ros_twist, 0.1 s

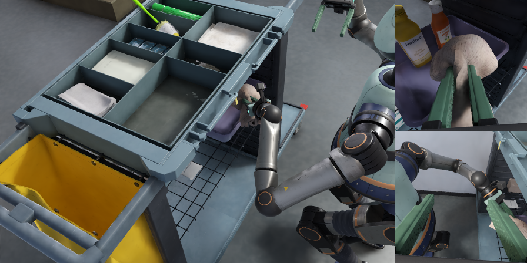R 289 -126 1116, -4 93 -37, 100 2 -5, 80. L 504 35 850, 66 -58 -48, -66 -75 -1, 17. Camera 5 993 1904, 42 -52 -74, -85 -52 -11

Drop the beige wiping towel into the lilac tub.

right_twist: {linear: {x: 0.000, y: 0.000, z: 0.000}, angular: {x: 0.00, y: 0.00, z: 0.00}}
right_gripper: {position: 0.080}
left_twist: {linear: {x: 0.204, y: -0.031, z: -0.019}, angular: {x: -0.30, y: -0.35, z: 0.23}}
left_gripper: {position: 0.009}
